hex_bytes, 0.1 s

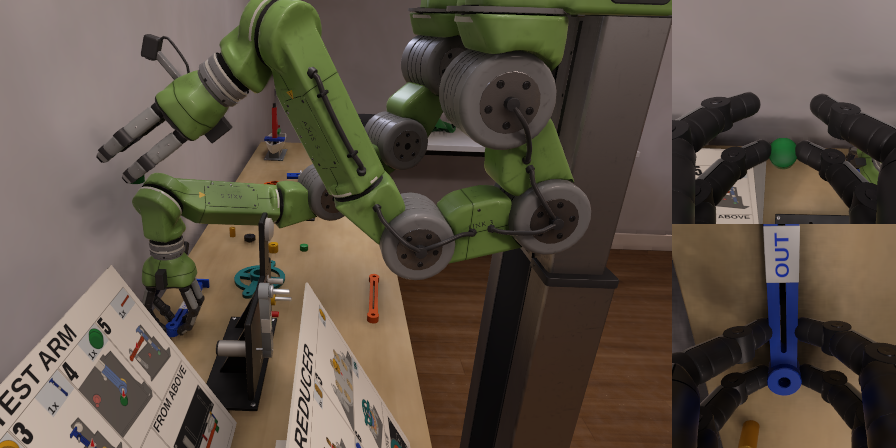R -291 560 810, 0 100 0, 100 0 -2, 11, tips 19 -14 145, 18 14 145, -18 16 145, -18 -17 145. L -260 181 615, -79 62 1, 1 0 100, 33, tips 18 25 147, 18 -24 147, -18 -16 145, -18 16 145. Base. Camera 1375, 1 39 92, 100 -3 0

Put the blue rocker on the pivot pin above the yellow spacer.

8007FF7677FC80081CFFF800800800800800800800800800800800800800800800800800800BD6800800800800800800800800800800800800800800800
